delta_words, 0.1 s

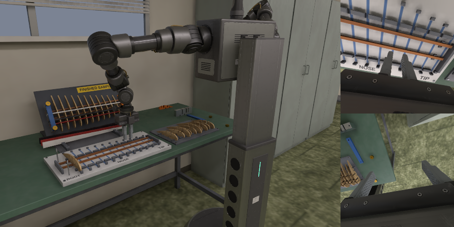R 415 244 1856, 0 100 0, 78 0 63, 110. L -211 481 1172, 0 100 -1, 77 1 64, 21. Base. Camera 1383, 0 29 96, 100 0 0

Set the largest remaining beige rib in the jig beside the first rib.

R right 0 L right 45 up 1 away 39 tipaway 0 B500500500
